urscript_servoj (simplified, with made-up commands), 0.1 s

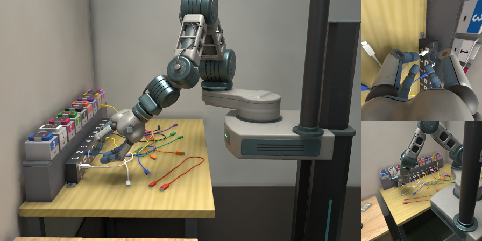R joints 32 -102 37 116 41 5 102, 547 216 85, 71 1 -71, 52 -70 50, 26, tips 0 -23 158, 23 0 157, 0 23 157, -23 0 157. Torso joints 593. Base. Camera 267 1257 479, 5 -96 -27, -100 -5 0
servoj([0.5602, -1.7807, 0.6437, 2.0313, 0.7226, 0.0902, 1.7736])
rq_move(213)
set_thumb([0.000, -0.023, 0.158])
set_index([0.023, 0.000, 0.157])
set_middle([0.000, 0.023, 0.157])
set_ring([-0.023, 0.000, 0.157])
set_torso([0.593])
set_base([0.000, 0.000, 0.0000])

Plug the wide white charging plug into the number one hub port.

servoj([0.5457, -1.7257, 0.6937, 1.9812, 0.7171, 0.0812, 1.7642])
set_thumb([0.000, -0.022, 0.158])
set_index([0.022, 0.000, 0.158])
set_middle([0.000, 0.022, 0.158])
set_ring([-0.023, 0.000, 0.158])
